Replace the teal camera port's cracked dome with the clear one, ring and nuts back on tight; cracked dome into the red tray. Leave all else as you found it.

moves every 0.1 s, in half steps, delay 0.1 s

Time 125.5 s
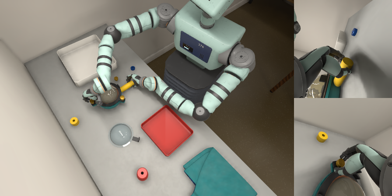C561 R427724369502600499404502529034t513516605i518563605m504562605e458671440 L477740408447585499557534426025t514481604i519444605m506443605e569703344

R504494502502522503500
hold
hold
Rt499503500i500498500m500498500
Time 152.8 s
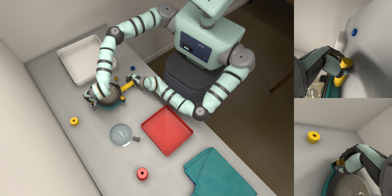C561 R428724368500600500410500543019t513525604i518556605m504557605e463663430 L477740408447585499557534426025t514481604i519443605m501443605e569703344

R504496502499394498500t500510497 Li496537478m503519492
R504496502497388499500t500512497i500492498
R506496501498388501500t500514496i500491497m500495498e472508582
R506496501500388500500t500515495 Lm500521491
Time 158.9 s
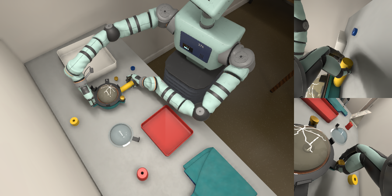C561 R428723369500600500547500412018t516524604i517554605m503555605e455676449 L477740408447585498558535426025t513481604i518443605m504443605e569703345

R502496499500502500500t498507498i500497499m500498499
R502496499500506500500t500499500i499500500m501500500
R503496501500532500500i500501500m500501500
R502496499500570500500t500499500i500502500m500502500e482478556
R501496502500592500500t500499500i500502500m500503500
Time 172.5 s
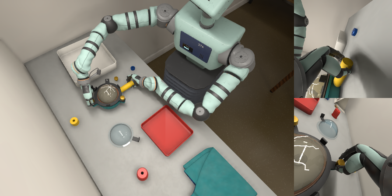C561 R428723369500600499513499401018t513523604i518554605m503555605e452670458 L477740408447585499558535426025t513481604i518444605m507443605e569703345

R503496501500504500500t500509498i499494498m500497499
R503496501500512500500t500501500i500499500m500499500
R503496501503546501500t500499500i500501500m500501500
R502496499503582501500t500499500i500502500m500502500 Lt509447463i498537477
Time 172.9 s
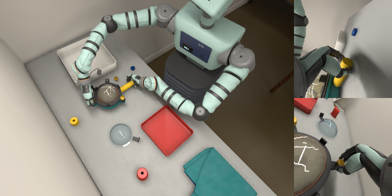C561 R428723369500600499509499400020t513523604i518554605m503555605e452669459 L477740408447585499558535426025t513481604i518444605m507443605e569703345

R503496501500594500500t500498500i500502500m500502500
R504496499497594499500t501498500i500502500m500503500e507452478
R504496499498598501500t500495500i500506500m500505500
R503494501500602500500t500496500
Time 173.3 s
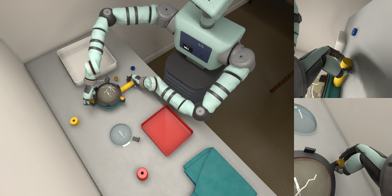C561 R428723368501600500446501416024t513521604i519557606m503557605e452658459 L477740408447585499558534426025t514481604i518444605m507443605e569703345

R502494499501604502500i499504500
R502494499501606502500i499501500
R502496499501606502500e538496404
R503496501503604501500
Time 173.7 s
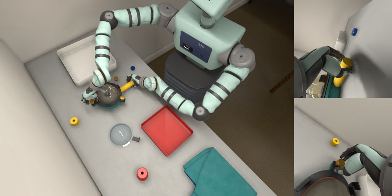C561 R427723368501600499402501478033t513517604i518562606m503562605e456655446 L477740408447585499558534426025t514481604i518444605m507443605e569703345

R506494498503572501500
R507494500503530501500
hold
Lm497523488
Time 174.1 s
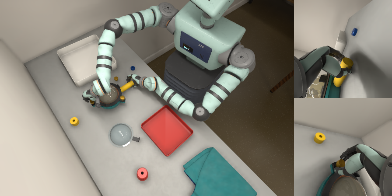C561 R427723368500600499405501530033t513517604i518562606m503562605e462655432 L477740408447585499558534426025t514481604i518444605m507443605e569703345

Rt500501500i500498500m500498500
Rt500505500i500494500m500494500
hold
Rt500505500i500494500m500494500
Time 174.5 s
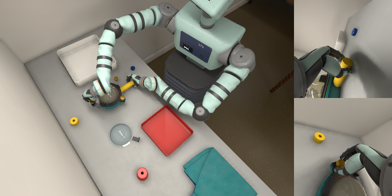C561 R427723368500600499405501530030t513518604i518560606m503560605e463655432 L477740408447585499558534426025t513481604i518444605m506443605e569703345

Rt500504500i500494500m500494500
R506496501t500504500i500496500m500499500
Rt500503499i500496499m500498499
Rt500509498i500493498m501496498
Rt501515495i499489496m501493497
Ri499489496
Rt501516495i499487496m500492497
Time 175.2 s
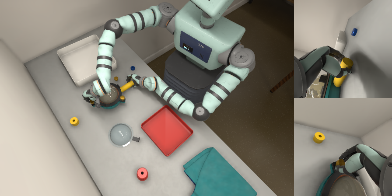C561 R427723368500600500405501530019t513524604i518555605m504555605e463655432 L477740408447585499557534426025t514481604i518444605m506443605e569703345

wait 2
Rt501515496
hold
R504494502500466500500
R506492501500418500500
R504492502498394501500
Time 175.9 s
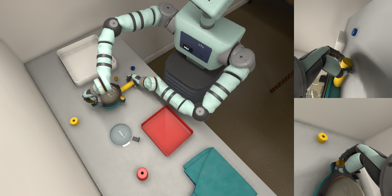C561 R427723368501600500402501520018t514523604i518554606m503554605e461654435 L477740408447585499557534426025t514481604i518444605m506443605e569703345

R505492504498386501500
R505492504500386500500e474512579
R504492502500388500500e484512565
R504494502497392499500
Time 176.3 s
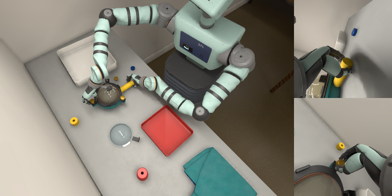C561 R428723368501600501425501433018t514523604i518554606m503554605e454656453 L477740408447585498558534426025t514481604i518444605m506443605e569703344

R502494503497398499500
R499494503497400499500e496566508
R501496502497396499500
R501496502497402499500t500516495i500489496m501494498
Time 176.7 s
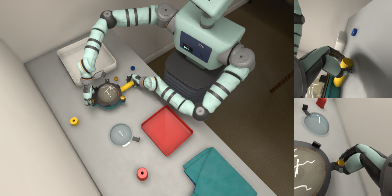C561 R428722369500600501494501400018t514523605i518554606m503554605e452664460 L477740408447585498557534426025t514481604i518444605m506443605e569703344

R503492501497442499500
R504490502499480498500
R504490502i499490497
Rt500512497i499493498m500496499
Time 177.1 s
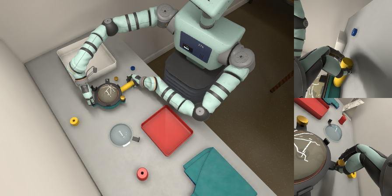C561 R428721369500600500530499405018t513523604i519553605m504554605e453671454 L477740408447585499557534426025t514481604i518444605m506443605e569703344

R503494501 Li497536478
hold
Rt501512497m500495498
hold
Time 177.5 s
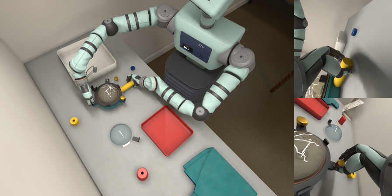C561 R428721369501600500530500405019t512523605i518554605m503555606e453671454 L477740408447585499557534426025t514481604i519444605m506443605e569703344

hold
R500480510500524500500
R491466523500550500500
R474470554501572502500t502513496i499492497
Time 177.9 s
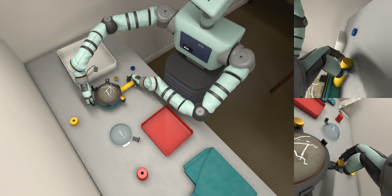C561 R427719370501600500517500401019t512523605i518554605m503554606e452669457 L477740408447585499557534426025t514481604i519444605m506443605e569703344

R457482583501586502500t502514496i499491497m501494498
R449500596500590500500t502516495i499490497
R451520592499588498500t502517495i499489497
R465554570500574500500
